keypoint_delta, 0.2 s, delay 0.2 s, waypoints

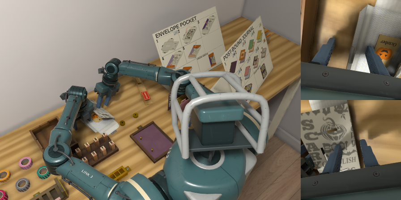R -227 968 897, -33 92 -20, 63 37 68, 38. L -312 995 806, -11 99 10, 70 1 71, 64. Base. Camera 1010, 0 72 69, 100 0 0

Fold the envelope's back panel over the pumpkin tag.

R497500499502503502503501503 L501495501501501501495499495 B500500500
